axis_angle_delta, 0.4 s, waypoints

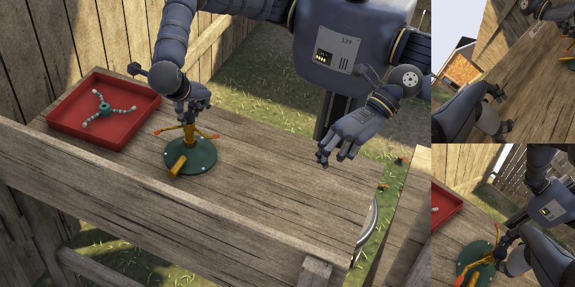R 530 -212 150, 0 0 -100, -100 -6 0, 27, tips 15 25 125, 24 67 126, 6 68 126, -10 40 66, -21 39 60. L 511 168 201, 33 -9 -94, -87 36 -34, 44, tips 15 -18 124, 24 -76 125, 6 -76 126, -10 -40 66, -22 -39 60. Camera 1260 359 980, -59 -39 -71, -56 83 1

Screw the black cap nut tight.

right position: 0.0 0.0 -0.1; rotation: -0.01 0.00 -1.00 22.1; gripper: 0.8; thumb: 0.5 3.8 -1.6; index: -0.3 -2.1 -0.8; middle: -0.1 -1.9 -0.8; ring: 0.0 0.0 -0.3; little: 0.1 0.0 -0.3
left position: 0.0 0.0 0.0; gripper: 4.4; thumb: 0.0 0.0 0.0; index: 0.0 0.1 0.0; middle: 0.0 -0.1 0.0; ring: 0.0 0.0 0.0; little: 0.0 0.0 -0.1
